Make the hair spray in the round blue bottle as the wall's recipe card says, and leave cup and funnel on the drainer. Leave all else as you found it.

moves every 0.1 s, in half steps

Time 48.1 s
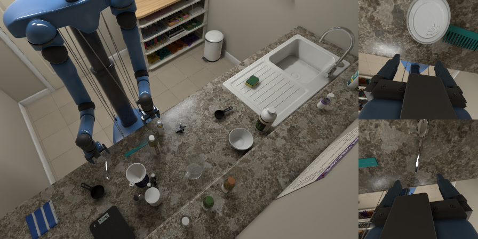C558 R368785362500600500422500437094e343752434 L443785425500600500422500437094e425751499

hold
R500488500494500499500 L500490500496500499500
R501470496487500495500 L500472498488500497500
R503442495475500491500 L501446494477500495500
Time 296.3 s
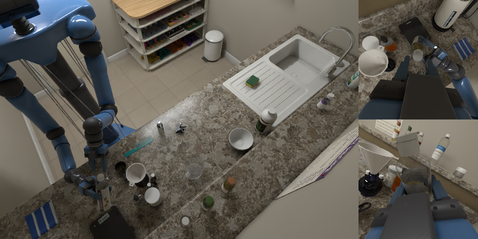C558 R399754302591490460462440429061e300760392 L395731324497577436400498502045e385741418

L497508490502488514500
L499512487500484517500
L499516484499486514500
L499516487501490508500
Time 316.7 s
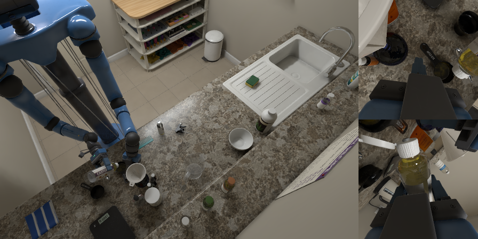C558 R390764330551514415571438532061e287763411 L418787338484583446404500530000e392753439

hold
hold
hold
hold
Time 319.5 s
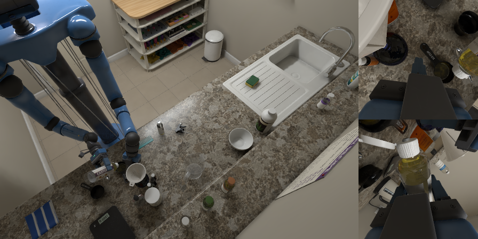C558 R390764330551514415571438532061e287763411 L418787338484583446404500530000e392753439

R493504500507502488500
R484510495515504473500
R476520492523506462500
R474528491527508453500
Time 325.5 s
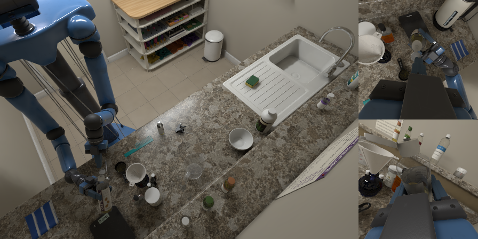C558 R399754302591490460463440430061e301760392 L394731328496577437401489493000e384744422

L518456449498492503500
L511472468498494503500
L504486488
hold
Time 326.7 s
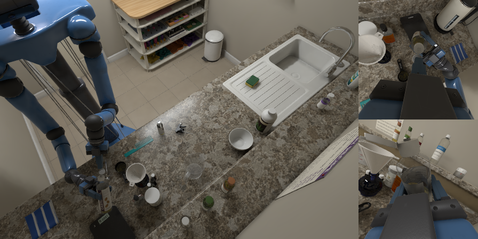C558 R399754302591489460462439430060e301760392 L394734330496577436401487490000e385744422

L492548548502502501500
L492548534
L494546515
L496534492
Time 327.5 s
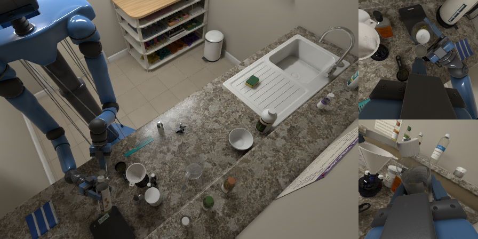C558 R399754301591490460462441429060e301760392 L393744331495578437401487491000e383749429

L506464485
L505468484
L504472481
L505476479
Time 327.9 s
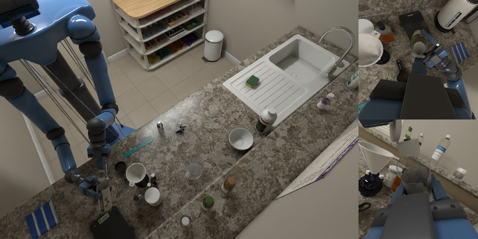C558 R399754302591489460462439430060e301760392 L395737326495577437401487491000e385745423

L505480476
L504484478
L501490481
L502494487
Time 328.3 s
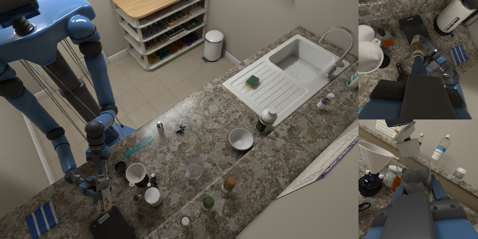C558 R399754302591489460462439430060e301760392 L395734322495577437401487491000e386741419

L500496493
L500496497
hold
hold
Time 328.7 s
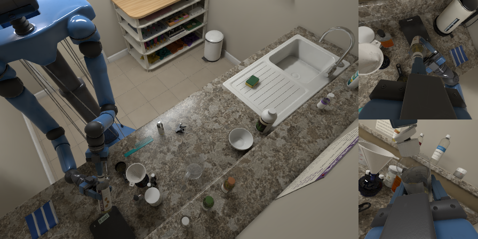C558 R399754302591489460462439430060e301760392 L396734321495577437401487491000e386740418

hold
hold
L500500500
L500502497
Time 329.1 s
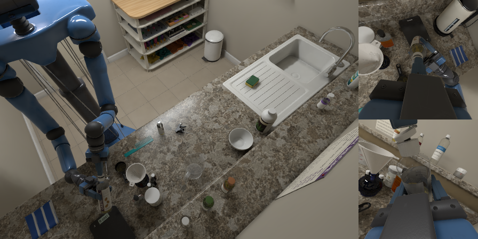C558 R399754302591489460462439430060e301760392 L396734321495577437401487491000e386740418

L500504497
L498506496
L499508494
L499506494
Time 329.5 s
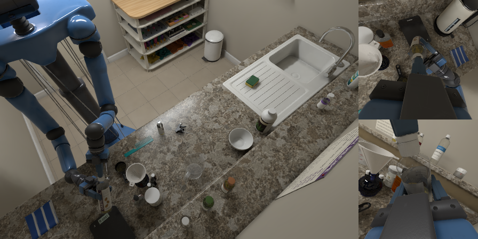C558 R399754302591489460462439430060e301760392 L396736319495577437401487491000e386740418

L498506496
L499508494
L499508494
R501492506498498499500 L499508494
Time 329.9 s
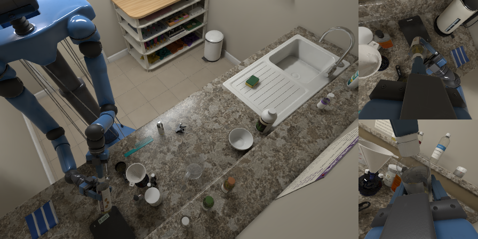C558 R399755302591490460462440430060e301760392 L395736319495577437401487491000e386740418

R501490506 L499510494
hold
L498508496
hold
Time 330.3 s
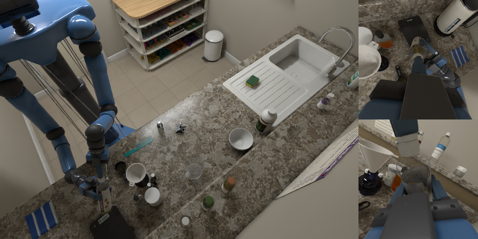C558 R399755301591490460462440430060e301760392 L395737318495577437401487491000e386740418

hold
L499498504
L501488516499500502540
L501478533499502502540
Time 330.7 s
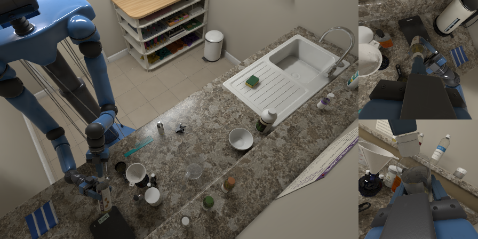C558 R399754302591489461463440430060e301760392 L396735321495577436401486491000e386740418

L504478548498504499540
L507518555495506496540
L507562558492510494540
L508584560490512493540
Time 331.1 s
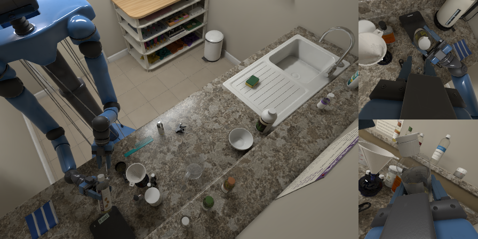C558 R399754302591489461463440430060e301760392 L397742332494574433401489497041e386748428

L508588560489514494540
L509588559491514496540
L509588559491514496526
L506588559490512493500
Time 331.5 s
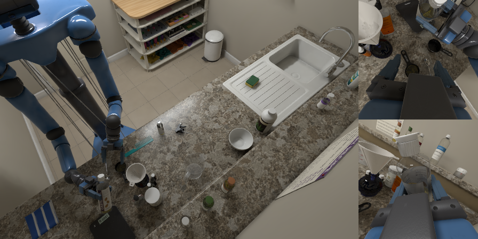C558 R399754302591489461463440430060e301760392 L399762345489569429401493509090e383758450

L506588559490512493500
L507586558491512496500
L508582556491512496500
L507564545494510495500
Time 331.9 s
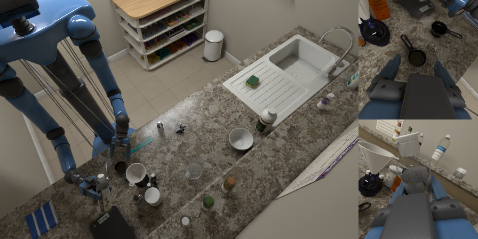C558 R399754302591489461463440430060e301760392 L401780358485565425402498518090e377762470

L503542530495506496500
L501520513
L499508504
L500500500
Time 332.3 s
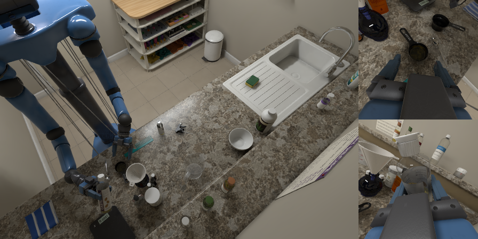C558 R399754302591489461463440430060e301760392 L401784360484564425402500520090e375763474

hold
L498500499
L497508488
L495516476501500498500
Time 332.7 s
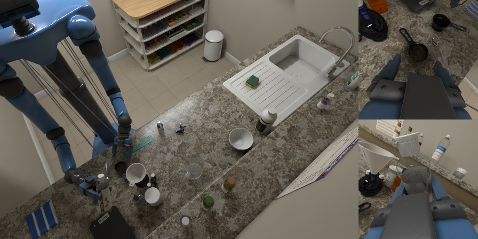C558 R399754302591489461463440430060e301760392 L401786358485564425402500520090e375763474

L492526464
L489534457
L492534460
L494528468
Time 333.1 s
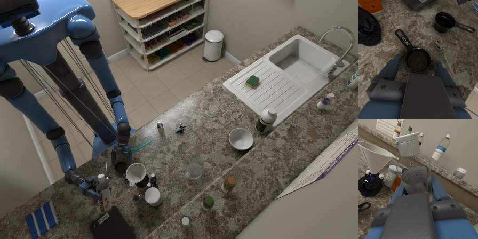C558 R399754302591489461463440430060e301760392 L399793349485565425402500520090e377762468

L495518479
L496510489
hold
hold
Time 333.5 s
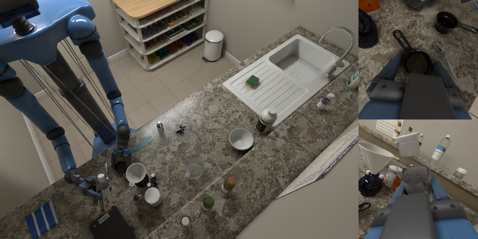C558 R399754302591489461463440430060e301760392 L398795347485564425402500520090e378762465

hold
hold
hold
hold
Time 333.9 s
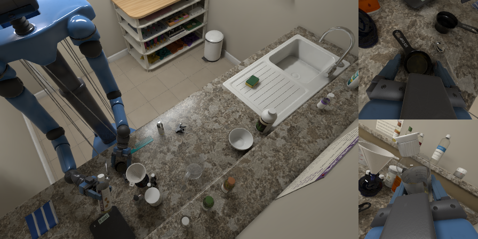C558 R399754302591489461463440430060e301760392 L398795347485564425402500520090e378762465

hold
L500500500500500500497
L500500500500500500496
hold
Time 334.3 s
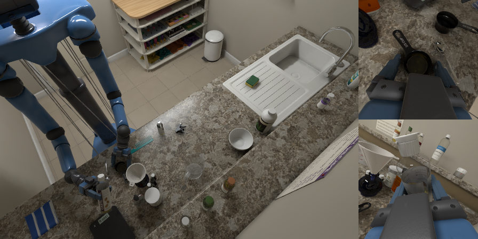C558 R399754302591489461463440430060e301760392 L398795347485564425402500520090e378762465

hold
L499498502500500500497
hold
L499498502500500500497
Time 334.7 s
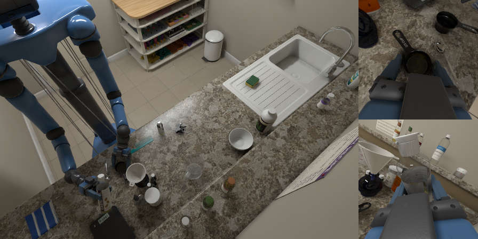C558 R399754302591489461463440430060e301760392 L398795347485565425402500520081e378762465

hold
L500500500500500500497
hold
L500498500500500500497
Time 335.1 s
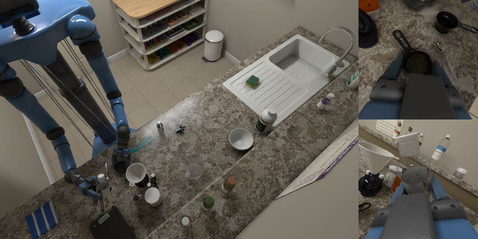C558 R399754302591489461463440430060e301760392 L398795347485565425402500520075e378762465

hold
L499498502500500500497
L499500502
L499500502500500500497
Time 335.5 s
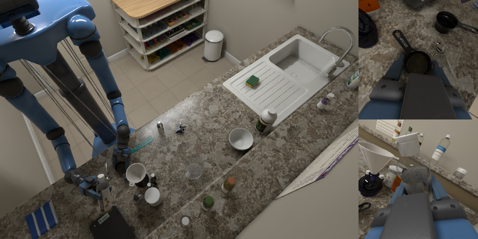C558 R399754302591489461463440430060e301760392 L398795347485565425402500520069e378762465

hold
L500500500500500500497
hold
hold
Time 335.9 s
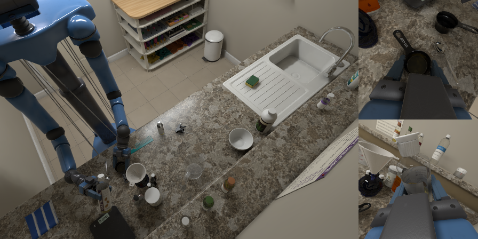C558 R399754302591489461463440430060e301760392 L398795347485565425402500520068e378762465

hold
hold
hold
R498500499504500508500 L499488502
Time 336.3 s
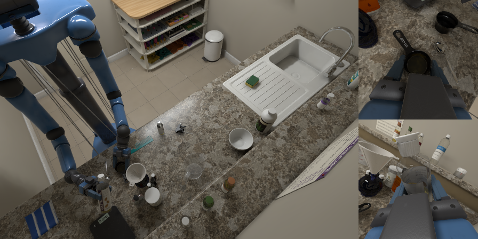C558 R399754302591490461463440429060e301760392 L398795347485565425402500520068e378762465

R497502498511502516500 L499476502
R492502497515504523500 L500464500
R490502497519504529500 L500456500
R484502491519510531500 L499444504
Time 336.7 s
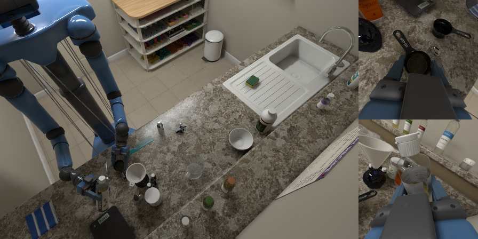C558 R398755301591510459471443423060e301760392 L398788347485565425402500520068e378762465

R479504485519518531500 L497428510
R473506480516528529500 L494410518
R465504477509538522500 L489400524500502500500
R462500474501546516500 L489394529
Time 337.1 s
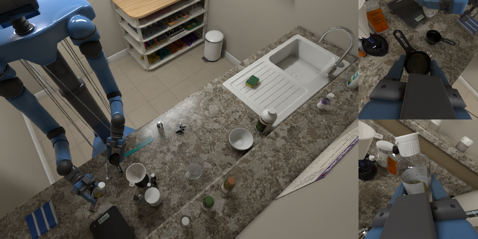C558 R391757296573535441464445424060e302760392 L397767352484565425402500520068e379762463

R459500472497550515500 L491394528
R459498472493550512500 L499402522500502500500
R457498474493550510500 L514416511
R459498475490550507500 L536436499500502500500
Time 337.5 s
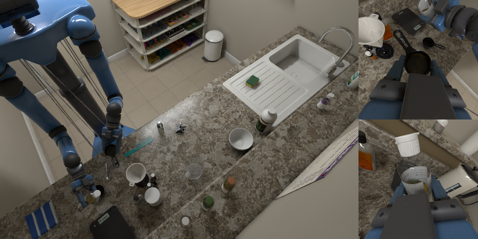C558 R381756290542536417444438445060e304760394 L398746355484565425402500521068e382760457

R465496477485544504500 L558456486500502500500
R470494480478538496500 L576474471
R475492484470532490500 L590488462500502500500
R480490490462526487500 L598494455
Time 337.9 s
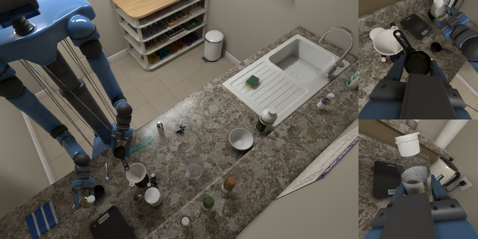C558 R374755286518518403429434475060e305760395 L416742348483565426403500523068e392755446

R483488493457522484500 L595496448498502499500
R486488495460516483500 L589498439498502499500
R491490498469512487500 L584500430500502500500
R496494499482508491500 L573498435502500494500
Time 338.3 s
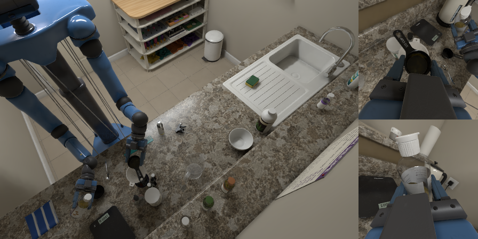C558 R372753285507491401421439500060e307759395 L435742334481565426403500525068e404746434

R497494500 L552494449506500482500
R497496500497500500500 L530492470513500469500
R496496502 L509488487518498459500
L498488499520498453500
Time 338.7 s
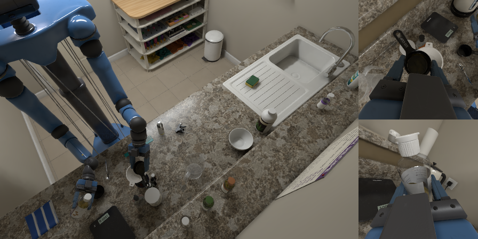C558 R372753284506489401420440501060e307759395 L442740328499575434406521526068e407739425

L494490501520500453500
L496492499520500453500
L497492500519500454500
L496494499519500457500
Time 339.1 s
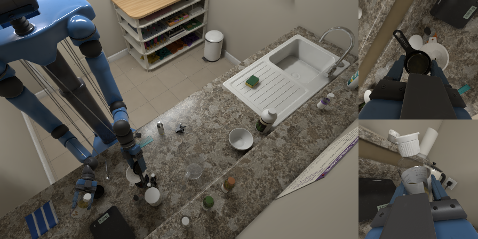C558 R372753284506489401420440501060e307759395 L441739328526580445418548531068e400738420

L494496498519498457500
L493494500518498456500
L491496498519500457500
L490498497519500457500
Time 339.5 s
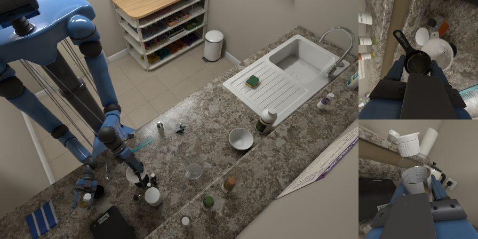C558 R372753284506489401420440501060e307759395 L440738328548575456434565539068e392739417

L490498497518500456500
L490500497519500454500
L488500496519500454500
L488500496520500453500
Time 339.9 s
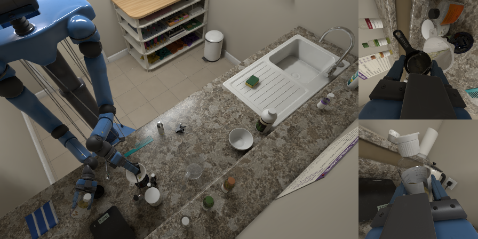C558 R372753284506489401420440501060e307759395 L437738327575558467463578551068e383740417

L486498495521498451500
L484496495521498451500
L482496494522500449500
L484496495520500453500
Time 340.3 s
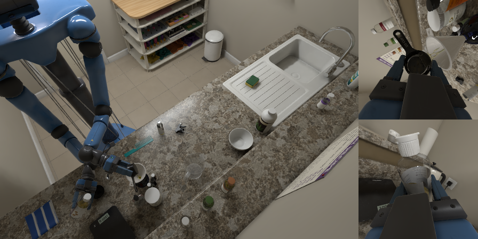C558 R372753284506489401420440501060e307759395 L434738325592531475492576564068e377741417

L488496496515500463500
L494498498508500479500
L497498500
L499498502501500498500
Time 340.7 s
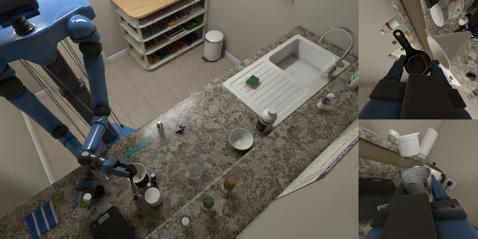C558 R372753284506489401420440501060e307759395 L432737325595519476502573568068e375741417

hold
hold
hold
hold
